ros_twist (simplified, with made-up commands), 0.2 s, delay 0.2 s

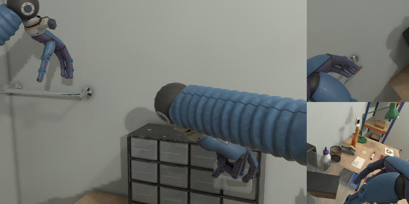R 746 -344 273, 45 1 -89, 0 -100 -1, 34, tips 16 7 144, 15 76 143, 7 37 66, -9 35 58. L 845 233 475, 0 0 -100, -100 0 0, 116, tips 15 27 139, 23 -111 142, 6 -111 142, -11 -111 137. Camera -6 -479 582, 90 39 -18, 40 -92 -1

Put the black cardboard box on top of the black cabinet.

right_twist: {linear: {x: 0.048, y: 0.028, z: 0.065}, angular: {x: -0.07, y: 0.42, z: 0.38}}
right_gripper: {position: 0.043}
right_thumb: {thumb_x: -0.002, thumb_y: -0.024, thumb_z: -0.005}
right_index: {index_x: 0.000, index_y: 0.026, index_z: 0.000}
right_middle: {middle_x: 0.000, middle_y: -0.001, middle_z: 0.021}
right_ring: {ring_x: 0.000, ring_y: -0.008, ring_z: 0.026}
left_twist: {linear: {x: 0.001, y: 0.006, z: -0.002}, angular: {x: 0.00, y: 0.00, z: 0.00}}
left_gripper: {position: 0.116}
left_thumb: {thumb_x: 0.000, thumb_y: 0.000, thumb_z: 0.000}
left_index: {index_x: 0.000, index_y: 0.000, index_z: 0.000}
left_middle: {middle_x: 0.000, middle_y: 0.000, middle_z: 0.000}
left_ring: {ring_x: 0.000, ring_y: 0.000, ring_z: 0.000}
